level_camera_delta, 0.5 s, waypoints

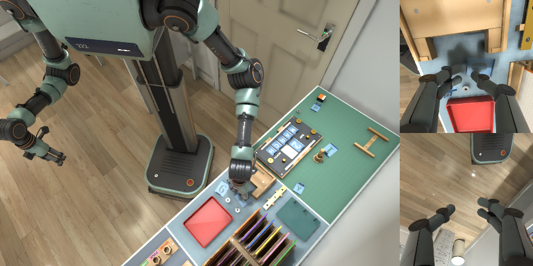R -661 867 404, 0 100 0, 97 0 -23, 41, tips 0 -30 145, 12 28 147, -12 28 147. L 55 1030 307, 0 100 0, 53 0 -85, 16, tips 0 17 146, 12 -16 147, -12 -15 147. Base. Camera 1069, -8 87 49, 100 10 0

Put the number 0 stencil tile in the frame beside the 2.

R500500500500500500501t500500500i500500500m500500500 L503513502500500500499t500500500i500500500m500500500 B500500500
